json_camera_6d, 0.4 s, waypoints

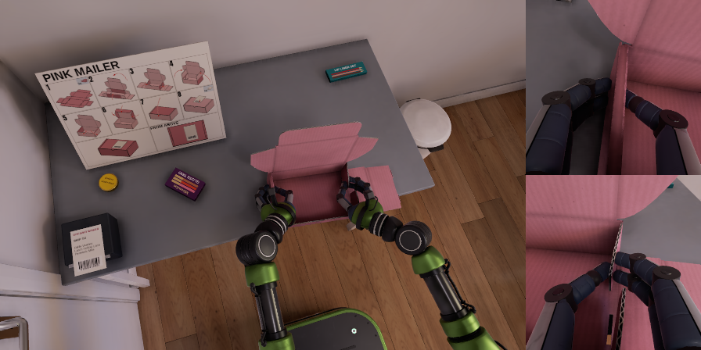R 245 28 1029, -23 -65 73, 95 -30 4, 0, tips 0 -9 145, 12 9 147, -12 6 146. L 24 45 1023, -14 -49 86, 98 -21 4, 5, tips 0 12 144, 12 -10 145, -12 -11 146. Base. Camera 1770, 5 -35 -94
{"right": {"position": [0.245, 0.028, 1.029], "rotation": [-0.188, -0.702, -0.687, 0.954, -0.297, 0.043], "gripper": 0.000, "thumb": [0.000, -0.009, 0.145], "index": [0.012, 0.009, 0.147], "middle": [-0.012, 0.006, 0.146]}, "left": {"position": [0.024, 0.045, 1.023], "rotation": [-0.161, -0.846, -0.508, 0.977, -0.208, 0.036], "gripper": 0.005, "thumb": [0.000, 0.012, 0.144], "index": [0.012, -0.010, 0.145], "middle": [-0.012, -0.011, 0.146]}, "base": [0.000, 0.000, 0.000]}

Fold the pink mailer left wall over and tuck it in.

{"right": {"position": [0.244, 0.026, 1.030], "rotation": [-0.183, -0.669, -0.720, 0.954, -0.299, 0.036], "gripper": 0.000, "thumb": [0.000, 0.000, 0.141], "index": [0.012, -0.009, 0.138], "middle": [-0.012, 0.004, 0.146]}, "left": {"position": [0.025, 0.048, 1.032], "rotation": [-0.081, -0.814, -0.576, 0.977, -0.178, 0.114], "gripper": 0.000, "thumb": [0.000, 0.006, 0.142], "index": [0.012, -0.003, 0.142], "middle": [-0.012, -0.001, 0.142]}, "base": [0.000, 0.000, 0.000]}
